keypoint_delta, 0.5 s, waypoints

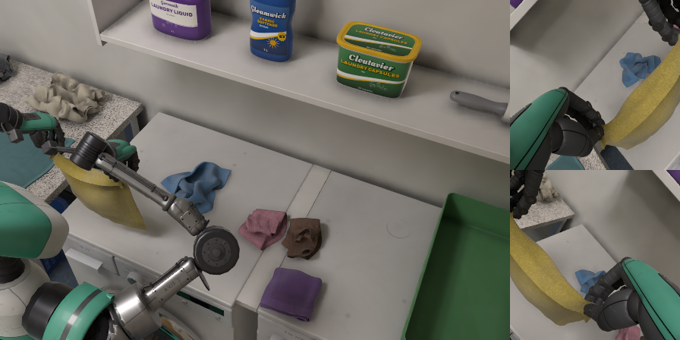R -334 937 876, 1 100 4, 16 -4 99, 0, tips 16 37 124, 21 51 125, 5 50 126, -13 47 122, -28 49 109. L -512 938 960, 3 100 3, -70 4 -72, 0, tips 18 -48 121, 23 -59 127, 4 -53 125, -12 -49 122, -27 -50 110. Base. Camera 2066, 0 72 69, 100 0 0

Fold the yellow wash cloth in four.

R502532503498501499497501499t505538479i497480489m500487493r500500500l500500500 L502532503498501501498501501t502473484i496526488m500509495r500500500l500500500 B500500500
